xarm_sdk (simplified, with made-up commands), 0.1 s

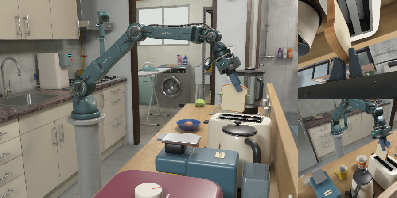R 643 -267 297, 41 -25 -88, 51 86 0, 8. Camera 301 -1339 483, 0 98 -20, 100 -1 -2
arm.set_servo_cartesian([642.9, -266.7, 297.2, 179.8, 28.8, 148.9])
arm.set_gripper_position(59)

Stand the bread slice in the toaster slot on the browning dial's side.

arm.set_servo_cartesian([654.0, -266.4, 295.9, 179.9, 29.3, 152.7])
arm.set_gripper_position(67)
